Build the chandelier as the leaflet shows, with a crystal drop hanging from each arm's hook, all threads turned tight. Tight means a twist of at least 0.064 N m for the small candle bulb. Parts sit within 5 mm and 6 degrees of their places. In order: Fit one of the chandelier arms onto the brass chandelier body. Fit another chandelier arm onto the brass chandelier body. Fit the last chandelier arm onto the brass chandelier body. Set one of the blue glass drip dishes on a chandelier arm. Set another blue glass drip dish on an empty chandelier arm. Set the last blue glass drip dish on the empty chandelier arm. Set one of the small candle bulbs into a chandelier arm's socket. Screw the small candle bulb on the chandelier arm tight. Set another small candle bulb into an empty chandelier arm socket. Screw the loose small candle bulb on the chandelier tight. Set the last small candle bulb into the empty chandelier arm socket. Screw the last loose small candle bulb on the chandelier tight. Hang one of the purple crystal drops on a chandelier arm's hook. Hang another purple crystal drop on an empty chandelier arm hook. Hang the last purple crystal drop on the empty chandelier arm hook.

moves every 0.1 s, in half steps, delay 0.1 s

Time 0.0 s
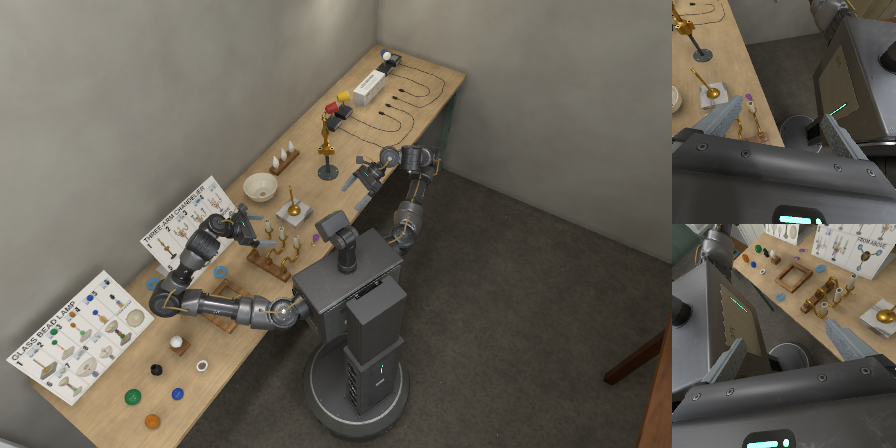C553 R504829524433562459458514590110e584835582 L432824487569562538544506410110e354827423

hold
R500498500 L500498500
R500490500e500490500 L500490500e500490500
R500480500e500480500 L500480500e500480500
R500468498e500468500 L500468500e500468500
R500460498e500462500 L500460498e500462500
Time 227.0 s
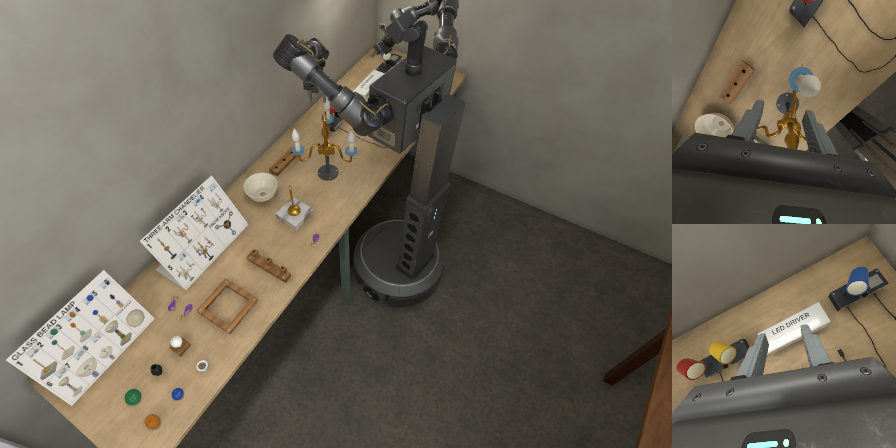C553 R541858800460579547574497568046e624779785 L467840684499599512599502489055e450740624

R453512445501458496500 L415454458528476502500e458528363
R457510444499458496500 L412458462530478502500e466536368
R456508439499458496500 L408458463532478502500e477534372
R458508438499458496500 L408460463532478504500e486538379
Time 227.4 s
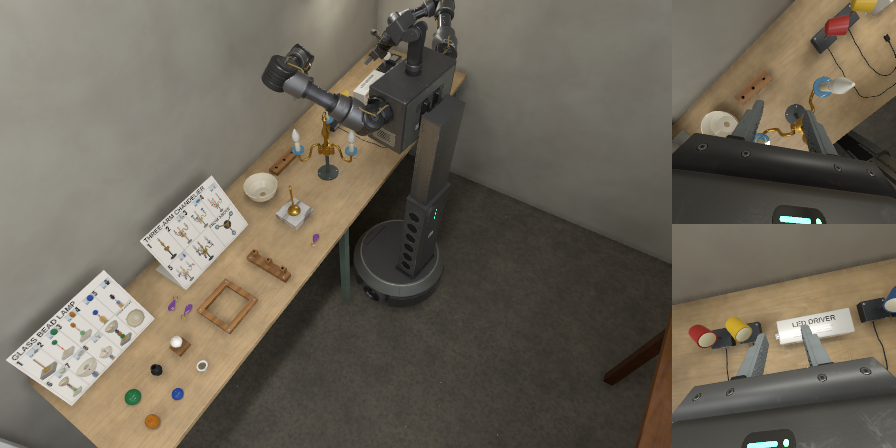C553 R532861788451581534551495586046e620781786 L450830676495595532600503506055e442743596

R460508436501460494500 L410460461530478504500e485558387
R462506438501460494500 L414460464528478502500
R466504441499462496500e464492499 L418464467526480502500
R472506452499470496500e472494500 L435472475522484503500
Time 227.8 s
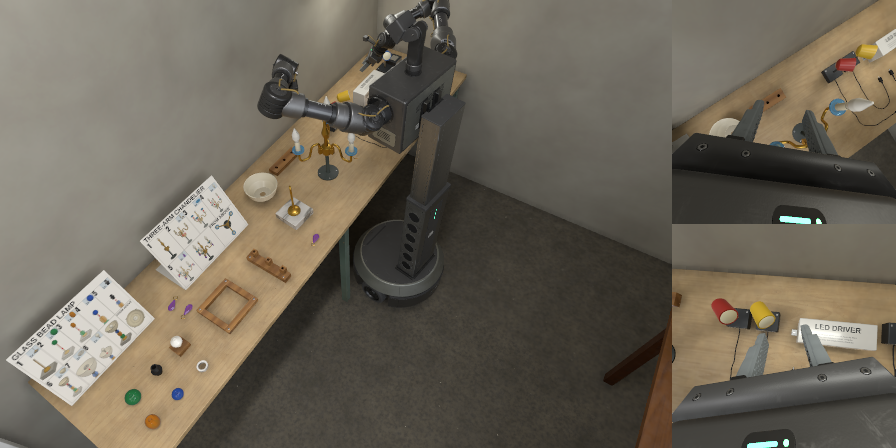C553 R523862776447583519524493597046e613781786 L432822668487586550598502522055e439753573

R482502467498480498500 L456480482516490502500
R492500483500490500500 L479488491508494501500
R499502496500496500500
hold
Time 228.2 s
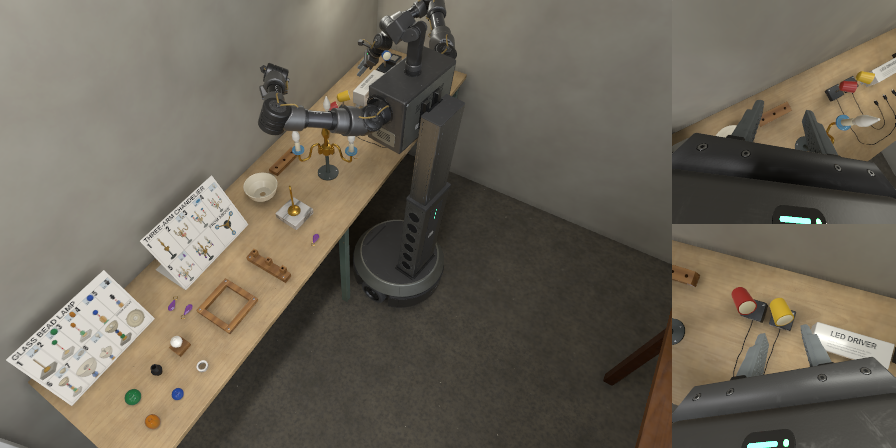C553 R519863768446584510508493599046e608780786 L421818664482579558595499530055e440759563

hold
hold
B499500502
B494500508
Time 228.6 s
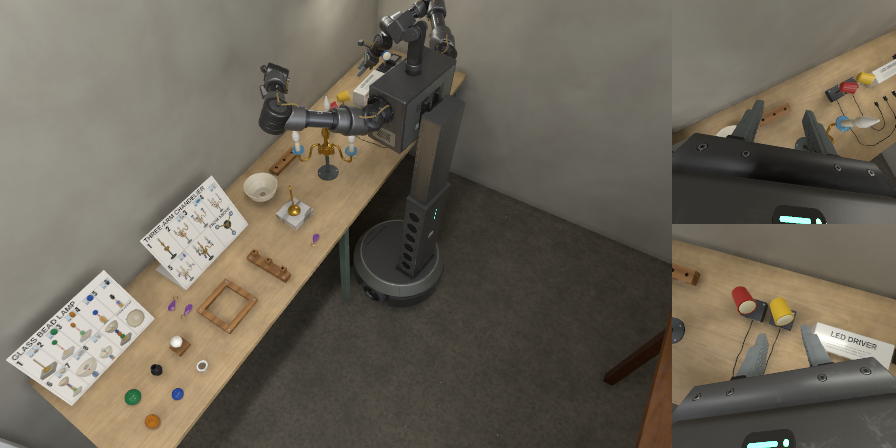C553 R519863768446584510508493599046e608780786 L421818664482579558595500530055e440759562

B487500517
B481500527
L505496491 B475499536
R503494492 B468499544
